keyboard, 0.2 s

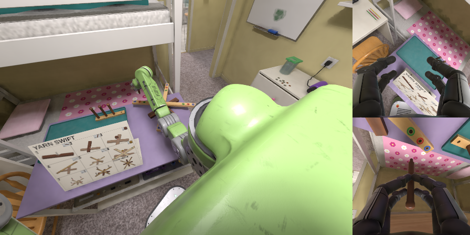R -279 539 709, -43 71 56, -76 5 -64, 0, tips 18 -6 146, 18 7 146, -18 13 146, -18 -16 146. L -651 269 217, -44 82 37, 46 -14 87, 65, tips 18 40 146, 18 -41 146, -18 -41 147, -18 41 146. Base. Head -50 52. Camera 750, 0 79 61, 100 0 0

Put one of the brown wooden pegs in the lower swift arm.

R> d42 r3 w31 e6
